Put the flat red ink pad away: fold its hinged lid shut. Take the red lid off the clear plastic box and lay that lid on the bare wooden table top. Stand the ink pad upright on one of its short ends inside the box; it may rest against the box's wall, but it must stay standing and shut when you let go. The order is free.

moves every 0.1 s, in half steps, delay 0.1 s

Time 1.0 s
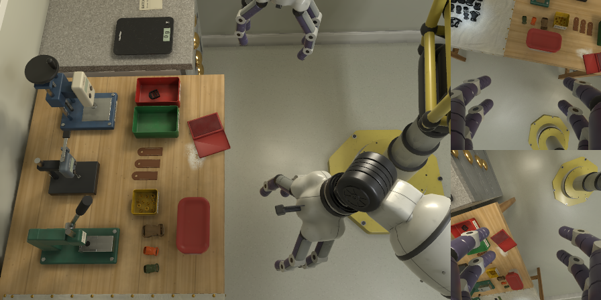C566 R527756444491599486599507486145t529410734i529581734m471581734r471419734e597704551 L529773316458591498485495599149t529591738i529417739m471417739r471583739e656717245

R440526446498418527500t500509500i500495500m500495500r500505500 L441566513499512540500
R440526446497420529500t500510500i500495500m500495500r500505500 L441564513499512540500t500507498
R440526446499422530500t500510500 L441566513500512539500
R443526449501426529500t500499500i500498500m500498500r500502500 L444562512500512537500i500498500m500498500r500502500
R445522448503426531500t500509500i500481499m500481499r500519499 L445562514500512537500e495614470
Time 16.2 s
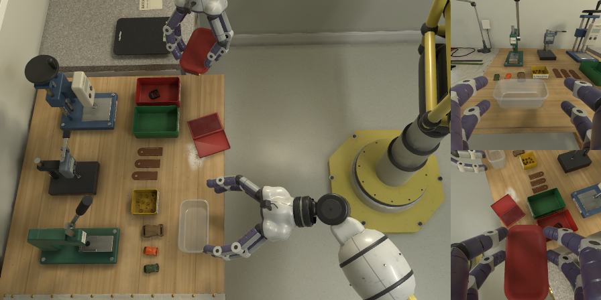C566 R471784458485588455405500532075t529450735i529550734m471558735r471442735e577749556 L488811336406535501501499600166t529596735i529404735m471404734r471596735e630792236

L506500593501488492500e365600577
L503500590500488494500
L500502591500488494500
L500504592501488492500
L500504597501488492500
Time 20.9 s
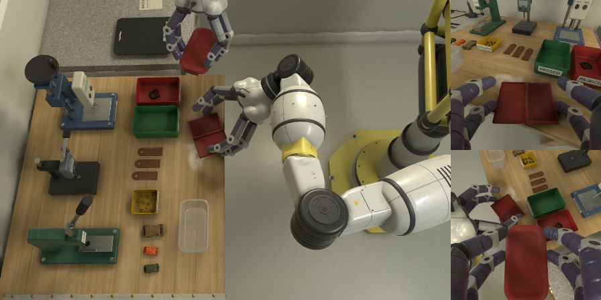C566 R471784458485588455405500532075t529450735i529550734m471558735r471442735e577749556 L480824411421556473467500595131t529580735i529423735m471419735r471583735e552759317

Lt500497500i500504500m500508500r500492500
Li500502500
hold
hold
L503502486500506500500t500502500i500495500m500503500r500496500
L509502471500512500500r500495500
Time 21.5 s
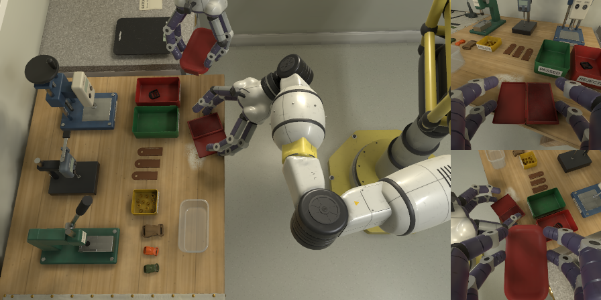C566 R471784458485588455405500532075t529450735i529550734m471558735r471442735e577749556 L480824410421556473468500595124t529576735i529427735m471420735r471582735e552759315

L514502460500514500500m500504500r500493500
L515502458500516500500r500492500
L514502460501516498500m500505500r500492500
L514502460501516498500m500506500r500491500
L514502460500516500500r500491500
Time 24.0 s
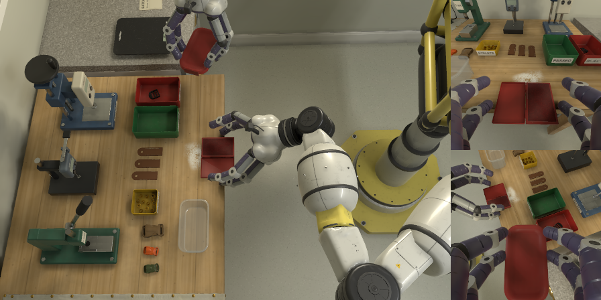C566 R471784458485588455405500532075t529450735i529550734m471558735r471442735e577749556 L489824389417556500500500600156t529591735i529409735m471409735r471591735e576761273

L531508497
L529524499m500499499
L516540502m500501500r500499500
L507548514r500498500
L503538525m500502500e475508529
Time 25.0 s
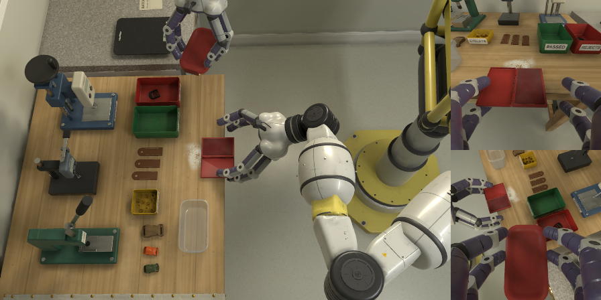C566 R471784458485588455405500532075t529450735i529550734m471558735r471442735e578748556 L494834396417556499499500600156t529591735i529409735m471409734r471591734e569765281

hold
hold
L500482496t500490499i500510499m500512500r500489500
L499466491t500489499i500511499m500513500r500488500
L500454489t500491500i500512500m500513500r500488500
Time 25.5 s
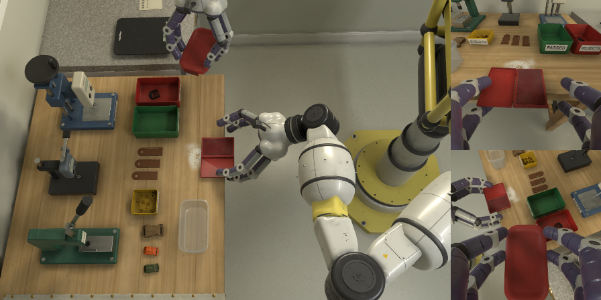C566 R471784458485588455405500532075t529450735i529550734m471558735r471442735e578748556 L494830395417556500500500600140t529583734i529417734m471418734r471583734e571763279

L501452492t500495500i500513500m500513500r500487500
L499450502t500496500i500513500m500513500r500487500
L499450513t500495500i500512500m500513500r500488500
L498454525500500500500t500492500i500511500m500505500r500489500
L497458533t500491500i500505500m500499500r500495500e482468534
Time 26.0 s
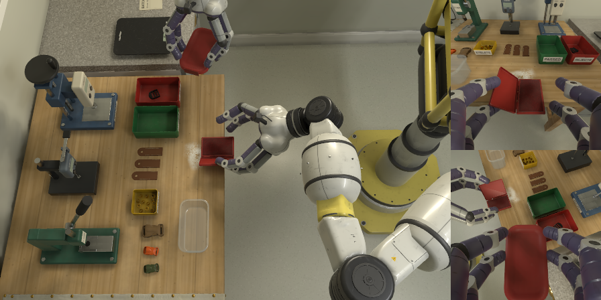C566 R471784458485588455405500532075t529450735i529550734m471558735r471442735e578748556 L494818396417556500500500600113t529574734i529435734m471436734r471564734e572758279

L493466540t500489500i500504500r500496500
L487474544502500501500t500499500i500503500m500504500r500497500
L482488545506500500500t500495500i500513499m500516499r500487499
L478498545508500501500t500495500i500501500m500505500r500499500
L477512540510500502500t500495500
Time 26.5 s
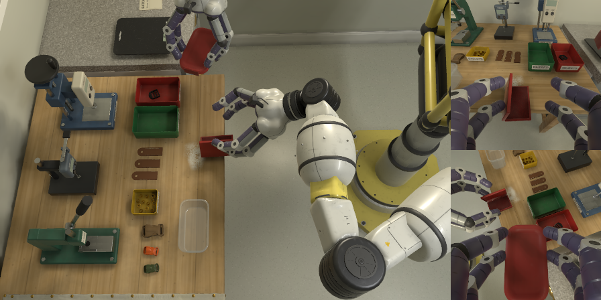C566 R471784458485588455405500532075t529450735i529550734m471558735r471442735e577748556 L491813408417556501499497600092t529563734i529445734m471444734r471555734e565754289

L481522531510502502500t500498500m500496501
L489530517510502502500t500499500
L496528505
L505514493500502500500
L512500481494502500500e510490487
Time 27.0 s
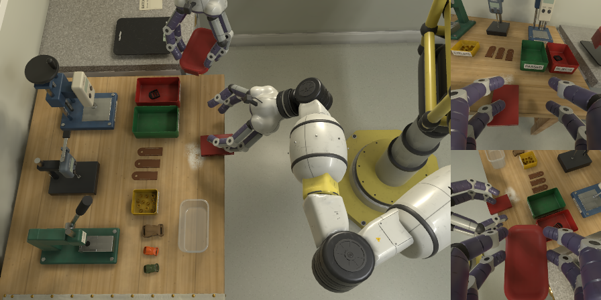C566 R471784458485588455405500532075t529450735i529550734m471558735r471442735e578748556 L488818412417556504499491600095t529561734i529440734m471440735r471560734e563759291

L519496458491502501500e521486474
L524502441489500500500
L523508436492500499500
L517506451494500500500
L511502472
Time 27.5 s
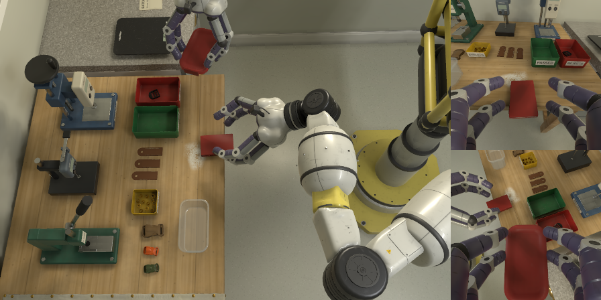C566 R471784458485588455405500532075t529450735i529550734m471558735r471442735e577749556 L493819399417555502501499600095t529561734i529440734m471440735r471560734e570758281

L504502489496498499500
L498500499
hold
hold
hold
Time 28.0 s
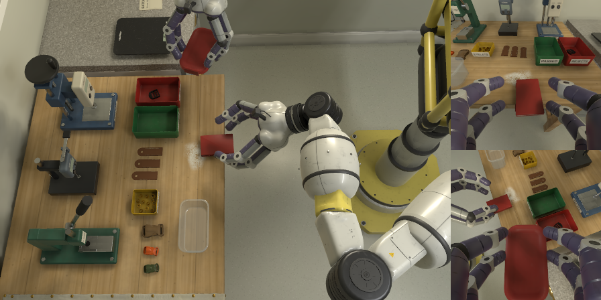C566 R471784458485588455405500532075t529450735i529550734m471558735r471442735e578748556 L494819398417556500500500600095t529561734i529440734m471440735r471560734e571758281

hold
L500512504500498500500
L501522507500494500500
L503530510500494500500
L503530510500494500500
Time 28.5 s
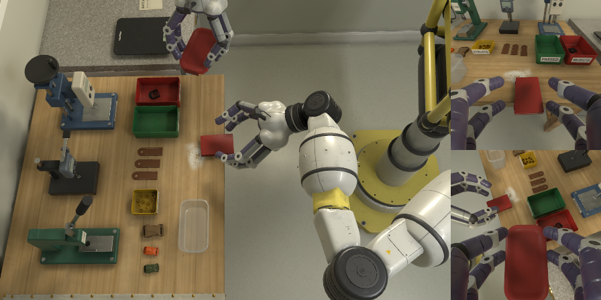C566 R471784458485588455405500532075t529450735i529550734m471558735r471442735e578748556 L494823399417556498497500600095t529561734i529440734m471440735r471560734e568760284

L503528508500494500500e481508525
L503526508500494500500e483504527
L500516504
hold
L498498499500500500500
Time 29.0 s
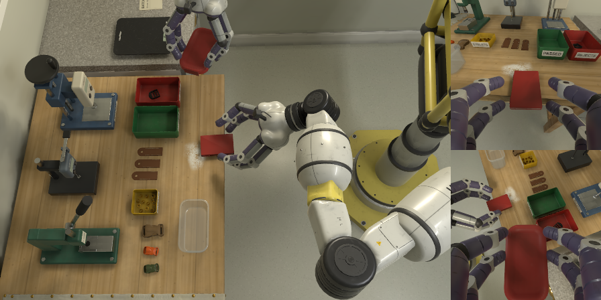C566 R471784458485588455405500532075t529450735i529550734m471558735r471442735e578748556 L494828400417556495493500600095t529561734i529440734m471440735r471560734e565761288

hold
hold
L500500500
Lt500489500i500511500m500511500r500489500
L500500500t500488500i500512500m500512500r500488500
L498502499t500488500i500512500m500512500r500488500
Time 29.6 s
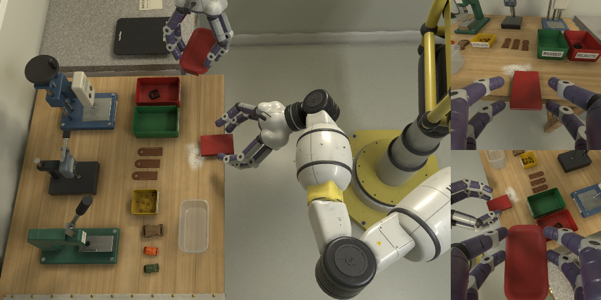C566 R471784458485588455405500532075t529450735i529550734m471558735r471442735e578748556 L494827400417556495493500600083t529554735i529446734m471445735r471554734e565761288

Lt500499500i500501500m500502500r500498500
Lt500496499i500506499m500506498r500494499
Lt500496499i500506499m500507498r500493499
Lt500495499m500507499
Li500503500
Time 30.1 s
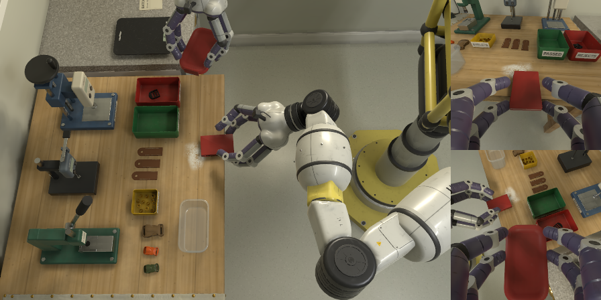C566 R471784458485588455405500532075t529450735i529550734m471558735r471442735e578748556 L494828400417556495493500600063t529545734i529456734m471453734r471547734e565761288

Li500502500
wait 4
L499496502
L496482500
L494468500
L490456498
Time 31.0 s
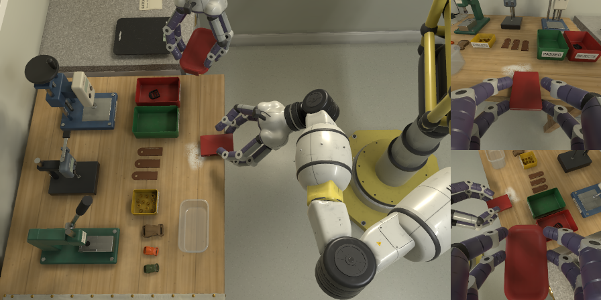C566 R471784458485588455405500532075t529450735i529550734m471558735r471442735e578748556 L494825400417556495493500600059t529543733i529459733m471453734r471547734e565760288

L487454499
L479452498m500506499
L475452498e506474500
L466452499e506472502
L460454499
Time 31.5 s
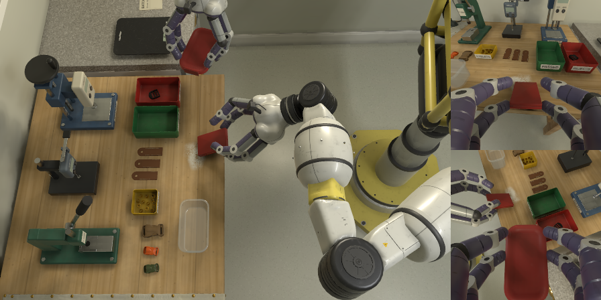C566 R471784458485588455405500532075t529450735i529550734m471558735r471442735e577748556 L489813400418556494493500600059t529543733i529459733m471453734r471547734e567754287

L454456497
L455458493
L460452482
L467448465
L479450446
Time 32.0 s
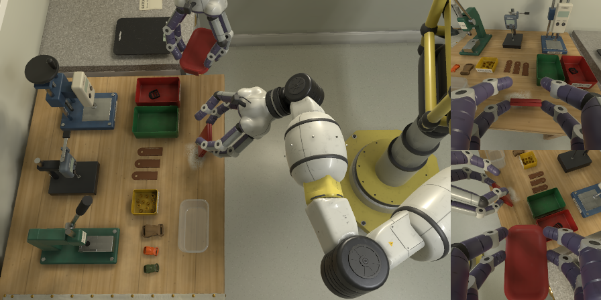C566 R471784458485588455405500532075t529450735i529550734m471558735r471442735e578748556 L478802397418557494493500600059t529543733i529459733m471453734r471547734e569750285

L487450430e545492441
L490450423e551494438
L493450422e552496441
L491456421e550502445
L491458421500500500500e552502445
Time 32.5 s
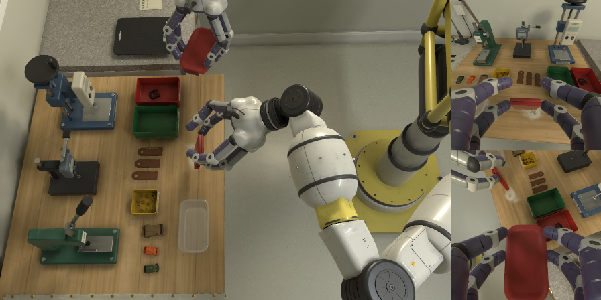C566 R471784458484588455405500532075t529450735i529550734m471558735r471442735e578748556 L474789379417556495494500600059t529543733i529459733m471453734r471547734e582749270

L490468416499500497500e555504444
L490476412500502494500
L489490409501502492500
L489496409499502491500
L491500410500502489500
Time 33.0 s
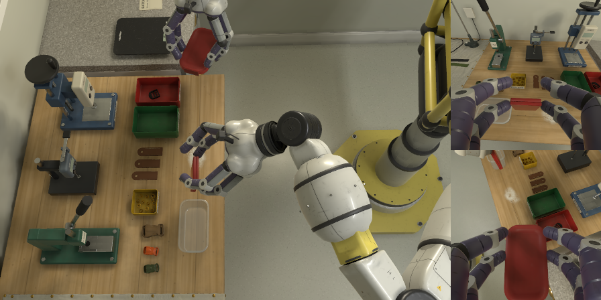C566 R471784458484588455405500532075t529450735i529550734m471558735r471442735e578748556 L472783357420560497496500600059t529543733i529459733m471453734r471547734e596752256

L490500408500502489500
L489500409500502489500e546512465
L489500414499502491500
L492498428501500492500
L496502445500500494500
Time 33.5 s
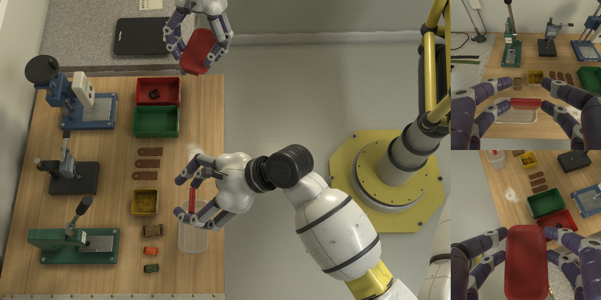C566 R471784458485588455405500532075t529450735i529550734m471558735r471442735e578748556 L470783334427568499499500600059t529543733i529459733m471453734r471547734e607757248

L497502471
hold
hold
hold
hold
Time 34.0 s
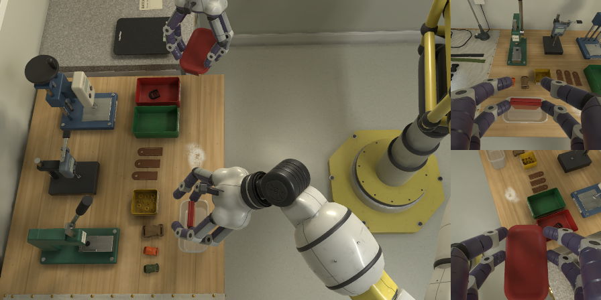C566 R471784458485588455405500532075t529450735i529550734m471558735r471442735e578748556 L469784329428569500499500600059t529543733i529459733m471453734r471547734e608757247

hold
hold
hold
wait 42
R502512484500496500500 L494518500
R505528465500490500500 L489536500
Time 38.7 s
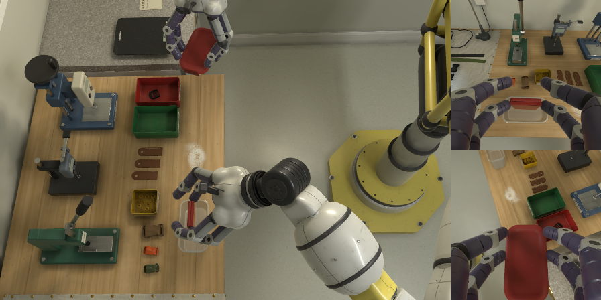C566 R471784458485588455405500532075t529450735i529550734m471558735r471442735e577749555 L469784329428569499499500600059t529543733i529459733m471453734r471547734e608758247

R510548444500482500500 L484552498
R512558432500478500500 L484554498
R515560424500476500500 L484552498
R514564422502474501500 L481548499e497504501
R513568424502476501500 L477538499e495504502
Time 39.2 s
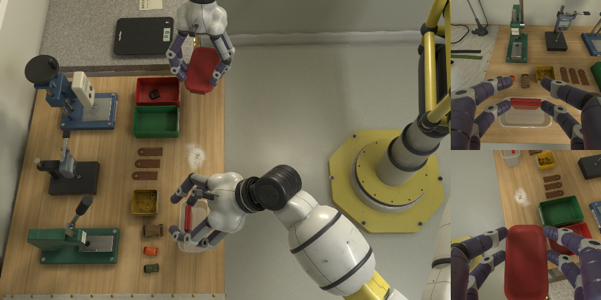C566 R474797442494588453401501514075t529450735i529550734m471558735r471442735e574756542 L465797328428570499499500600059t529543733i529459733m471453734r471547734e607761247

R512568432500478500500 L478520500e491502505
R510572448499484502500 L487514501
R507578466499490502500 L496512500
R504576484 L500508500
R500562496500498500500
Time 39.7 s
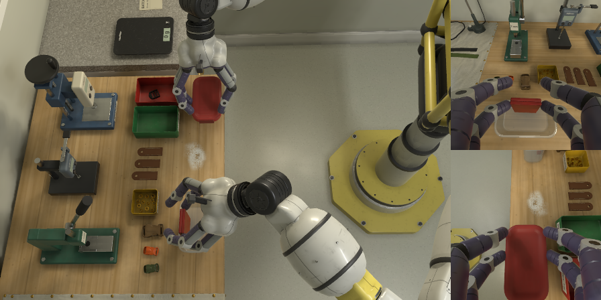C566 R477817427501588453400500498075t529450735i529550734m471558735r471442735e572767532 L461803328428569499499500600059t529543733i529459733m471453734r471547734e606762248

R500546500500500500500
R500530500
R501516503
R499504502
hold
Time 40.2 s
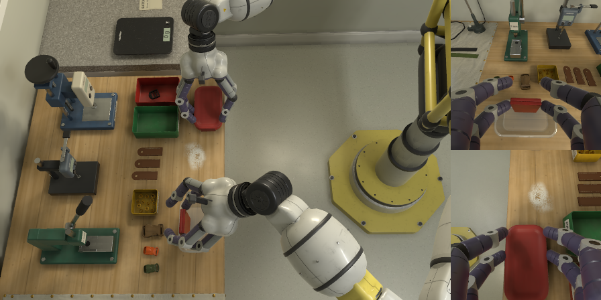C566 R477826427501588452400500498075t529450735i529550734m471558735r471442735e572771534 L461803328428569499499500600059t529543733i529459733m471453734r471547734e606762248

hold
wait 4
Rt500487500i500513500m500456488r500544488 Lt500501500i500499500m500505499r500495499
Rt500484500i500516500m500460489r500539489 Lt500507501i500492501m500498500r500502500
Rm500462489r500538489 Lt500514501i500484501m500490500r500510500
Rm500463490r500537490 Lt500515501i500482501m500487500r500513500
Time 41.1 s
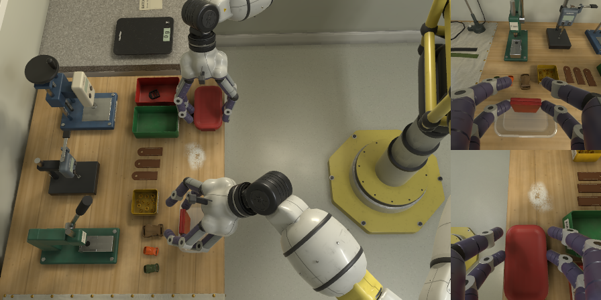C566 R477826427501588453400500498103t529435735i529564734m471558735r471442735e572771534 L461803328428569499499500600074t529551734i529451734m471450734r471550734e606762248

Rm500465490r500535490 Lm500489500r500511500
Rm500466491r500534491
Rm500468492r500533492
Rm500469493r500531493
Rm500470493r500530493
